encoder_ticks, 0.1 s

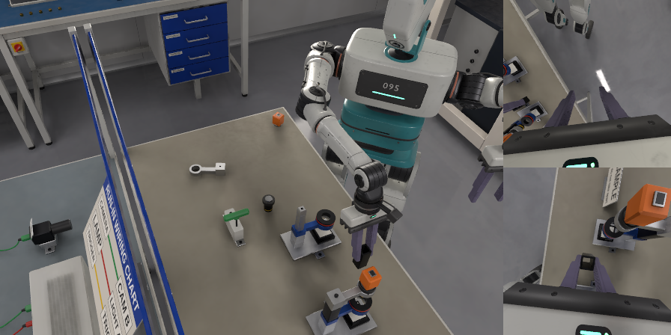R joints 98 -5 -98 42 -78 77 1, 614 53 144, 16 15 -98, 72 -70 1, 29. L joints 137 56 -115 99 -63 100 -114, 421 310 290, 0 0 -100, -44 90 0, 60. Torso joints 388. Base. Camera 1303 -6 1135, -64 -25 -73, -37 93 1
3163,1986,930,2525,1156,2927,2058,29,3603,2683,739,3179,1332,3191,756,60,388,0,0,2048

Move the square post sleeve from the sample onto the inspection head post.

3214,2034,951,2575,1174,2973,2063,0,3603,2682,740,3180,1332,3191,757,60,388,0,0,2048
